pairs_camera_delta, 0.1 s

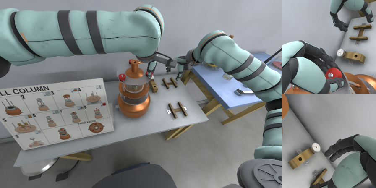R 162 -101 477, -6 62 79, -43 -73 53, 55, tips 13 5 104, 20 73 105, 6 73 105. L 35 -85 390, -7 62 79, -32 73 -60, 18, tips 17 -24 104, 21 -53 104, 4 -55 104. Base. Head -14 37. Camera 525, 6 -62 -79

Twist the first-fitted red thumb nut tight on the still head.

R: position x=+0 y=+0 z=+0 grip=-1 thumb thumb_x=+0 thumb_y=+0 thumb_z=+0 index index_x=+0 index_y=+0 index_z=+0 middle middle_x=+0 middle_y=+0 middle_z=+0 | L: position x=+1 y=-1 z=+0 rotation rx=-0.7 ry=+6.2 rz=+7.2 grip=-16 thumb thumb_x=+1 thumb_y=-33 thumb_z=-16 index index_x=-3 index_y=+14 index_z=-6 middle middle_x=+0 middle_y=+15 middle_z=-7 | base forward=+0 left=+0 turn_left=+0.0 | head pan=+0.0 tilt=+0.1
